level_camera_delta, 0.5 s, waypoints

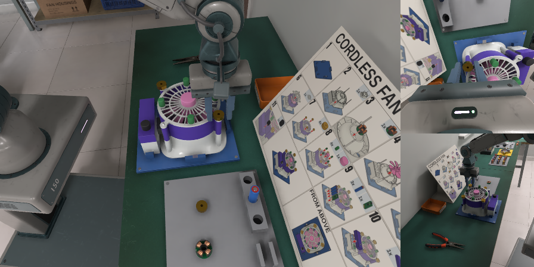R 22 419 386, 0 100 -1, -100 0 -7, 31. Camera 542, -4 78 62, 100 5 0

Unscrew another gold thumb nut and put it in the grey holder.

R500499501500598500500
